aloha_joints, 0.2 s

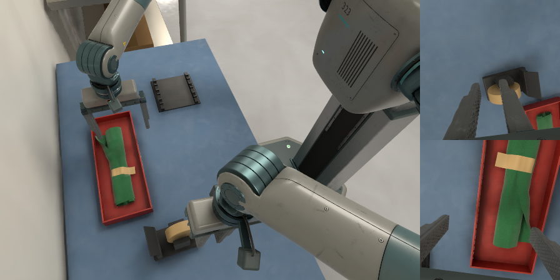R joints 94 18 -106 74 -82 77 -36, 710 -94 75, 0 0 -100, 100 1 0, 128. L joints 119 53 -122 118 -87 70 -30, 571 301 177, 17 0 -99, 98 -3 17, 30. Torso joints 674. Base. Camera 639 428 756, -20 -51 -84, -95 30 5
[2.084, 0.922, -2.125, 2.057, -1.518, 1.226, -0.527, 0.23, 1.639, 0.314, -1.849, 1.284, -1.436, 1.343, -0.631, 1.00, 0.674, 0.000, 0.000, 0.000]

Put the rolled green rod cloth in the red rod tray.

[2.084, 0.922, -2.125, 2.056, -1.518, 1.226, -0.528, 0.23, 1.632, 0.299, -1.843, 1.265, -1.438, 1.348, -0.746, 0.86, 0.674, 0.000, 0.000, 0.000]
